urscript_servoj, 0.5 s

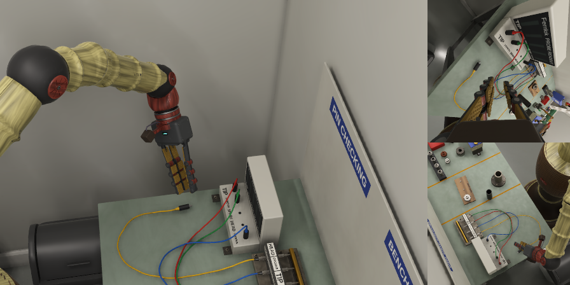R joints -36 39 21 74 -33 67 17, 616 250 131, 9 -55 -83, 59 -64 49, 24. Torso joints 297. Camera 355 -683 1400, 22 62 -75, 95 -31 3
servoj([-0.6233, 0.6757, 0.3683, 1.2852, -0.5778, 1.1652, 0.2917])
rq_move(208)
set_torso([0.297])

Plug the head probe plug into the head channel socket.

servoj([-0.5609, 0.5750, 0.4079, 1.3579, -0.3681, 0.9643, 0.4350])
